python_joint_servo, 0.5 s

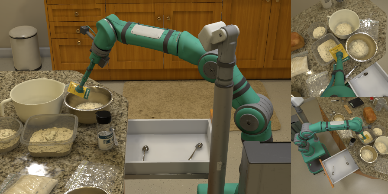R joints -64 12 17 59 -19 74 159, 356 637 364, 19 45 -87, 91 -42 -2, 0. Torso joints 443. Camera -1239 368 1262, 86 1 -50, 0 -100 -1
arm.servo_j([-1.125, 0.213, 0.303, 1.025, -0.335, 1.289, 2.770])
arm.gripper.move(0.000)
torso.move(0.443)

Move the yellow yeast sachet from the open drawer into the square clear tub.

arm.servo_j([-1.225, 0.550, 0.164, 0.729, -0.419, 1.490, 2.754])
